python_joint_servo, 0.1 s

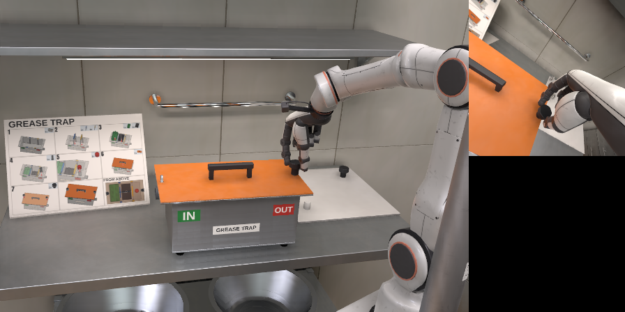R joints 13 -8 120 -20 36 8, 570 -119 226, 1 0 -100, 92 -38 1, 9, tips 2 44 177, 38 84 178, 9 64 99, -14 59 88, -31 57 79. Torso joints 518. Base. Camera -352 786 761, 74 -55 -38, -58 -81 5
arm.servo_j([0.227, -0.134, 2.090, -0.358, 0.634, 0.138])
arm.gripper.move(0.009)
arm.move_thumb(0.002, 0.044, 0.177)
arm.move_index(0.038, 0.084, 0.178)
arm.move_middle(0.009, 0.064, 0.099)
arm.move_ring(-0.014, 0.059, 0.088)
arm.move_little(-0.031, 0.057, 0.079)
torso.move(0.518)
base.move(0.000, 0.000, 0.000)

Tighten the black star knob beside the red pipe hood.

arm.servo_j([0.226, -0.133, 2.089, -0.360, 0.634, 0.141])
arm.gripper.move(0.000)
arm.move_thumb(0.018, 0.051, 0.175)
arm.move_index(0.029, 0.080, 0.175)
arm.move_little(-0.030, 0.057, 0.080)
